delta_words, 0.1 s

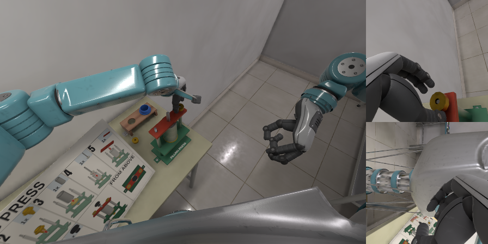R 208 371 184, -66 75 7, -17 -5 -98, 13, tips 17 27 106, 17 67 108, 6 43 74. L -17 413 365, 0 100 -1, -19 -1 -98, 41, tips 16 -18 125, 24 -73 126, 7 -74 125. Base. Camera 624, 0 82 57, 100 0 0

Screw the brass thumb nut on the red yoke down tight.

R right 0 open 1t499500500i500500500m500500500 L left 2 away 23 tipaway 0 close 2t500498500i500499500m500500500 B500500500
